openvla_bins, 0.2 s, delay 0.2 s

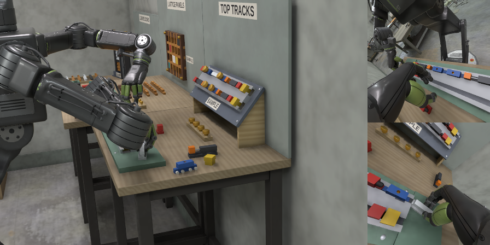R -128 75 1463, 8 96 29, 99 -12 12, 8, tips 16 35 124, 23 59 125, 6 58 125, -10 42 56, -22 42 51. L -186 -72 1730, 6 96 28, 42 -28 86, 30, tips 15 -24 124, 24 -69 125, 7 -69 125, -10 -41 66, -22 -39 59. Base. Camera 516, -6 -96 -28

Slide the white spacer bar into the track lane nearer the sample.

130 126 134 128 113 123 0 128 128 128 128 128 128 128 128 128 128 128 128 128 128 128 128 128 128 128 128 128 81 128 128 128 128 128 128 128 128 128 128 128 128 128 128 128 128 128 128
